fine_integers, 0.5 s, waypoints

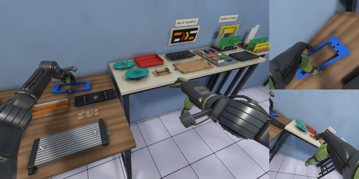R 479 -39 190, 43 23 -87, 77 42 49, 96, tips 15 -10 124, 24 103 125, 6 104 125, -10 40 66, -21 39 60. L 597 589 20, 0 -2 -100, -91 -41 1, 79, tips 15 0 125, 24 -94 125, 6 -94 125, -10 -40 59, -21 -39 54. Base. Camera 104 26 525, 73 21 -64, 28 -96 0
47851,-3893,18995,14369,24121,6247,9600,1511,-1010,12368,2414,10346,12511,605,10359,12533,-1007,4010,6612,-2149,3915,5965,59718,58940,2011,26245,-16973,106,7857,1516,-7,12456,2397,-9361,12530,593,-9366,12512,-981,-3982,5887,-2121,-3916,5375,0,0,0

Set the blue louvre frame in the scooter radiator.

47840,-3912,19006,14369,24120,6246,9600,1521,-1014,12391,2419,10347,12528,609,10416,12532,-1017,4024,6539,-2120,3916,5973,58652,54603,9709,25968,-17434,135,6377,1612,-2203,12455,2272,-8306,12598,579,-8320,12479,-986,-4098,5706,-2132,-4052,5179,4,7,-1
